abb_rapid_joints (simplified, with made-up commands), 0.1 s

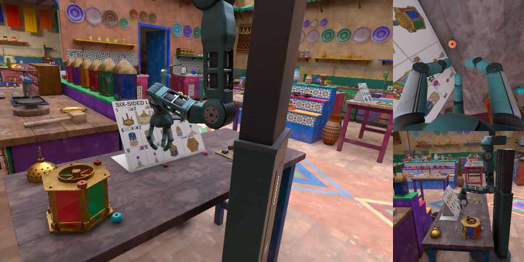R joints 5 -14 118 -35 -85 -118, 317 -83 110, 0 1 -100, -34 94 1, 31, tips 0 -24 152, 21 12 152, -20 12 152. Torso joints 799. Base. Camera -250 672 466, 45 -85 -29, -87 -48 6
MoveAbsJ [4.9,-14.0,117.6,-35.5,-85.3,-117.6], v10, fine, tool0;
g_MoveTo 30.8;
Set_thumb [0.0,-23.6,152.0];
Set_index [20.7,12.0,152.4];
Set_middle [-20.3,11.7,152.2];
Set_torso [798.5];
Set_base [0.0,0.0,0.0];

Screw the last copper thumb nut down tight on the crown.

MoveAbsJ [11.1,-12.9,109.5,-36.1,-78.6,-114.7], v400, fine, tool0;
g_MoveTo 31.0;
Set_thumb [0.0,-23.3,152.2];
Set_index [21.1,12.0,152.6];
Set_middle [-19.9,11.6,152.1];
Set_base [-0.1,0.0,0.0];
